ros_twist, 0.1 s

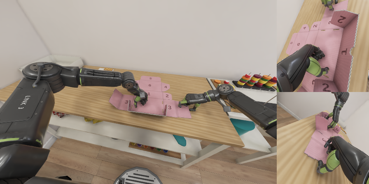R 501 -235 7, 1 25 -97, 3 97 25, 34, tips 16 13 109, 15 81 111, 6 44 74, -10 40 66, -21 39 59. L 485 56 22, -14 15 -98, -67 71 21, 41, tips 15 -19 124, 21 -74 125, 4 -75 125, -12 -76 122, -28 -78 109. Base. Head 8 43. Camera 100 11 495, 73 10 -68, 14 -99 0

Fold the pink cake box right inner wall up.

right_twist: {linear: {x: 0.001, y: 0.006, z: 0.001}, angular: {x: 0.00, y: 0.00, z: 0.00}}
right_gripper: {position: 0.034}
right_thumb: {thumb_x: 0.000, thumb_y: 0.000, thumb_z: 0.000}
right_index: {index_x: 0.000, index_y: 0.000, index_z: 0.000}
right_middle: {middle_x: 0.000, middle_y: 0.000, middle_z: 0.000}
right_ring: {ring_x: 0.000, ring_y: 0.000, ring_z: 0.000}
right_little: {little_x: 0.000, little_y: 0.000, little_z: 0.000}
left_twist: {linear: {x: -0.003, y: -0.004, z: 0.002}, angular: {x: 0.00, y: 0.00, z: 0.00}}
left_gripper: {position: 0.053}
left_thumb: {thumb_x: 0.000, thumb_y: 0.000, thumb_z: 0.000}
left_index: {index_x: 0.000, index_y: 0.000, index_z: 0.000}
left_middle: {middle_x: 0.000, middle_y: 0.000, middle_z: 0.000}
left_ring: {ring_x: 0.000, ring_y: 0.000, ring_z: 0.000}
left_little: {little_x: 0.000, little_y: 0.000, little_z: 0.000}
cmd_vel: {linear: {x: 0.000, y: 0.000}, angular: {z: 0.00}}
head: {pan: 0.00, tilt: 0.00}
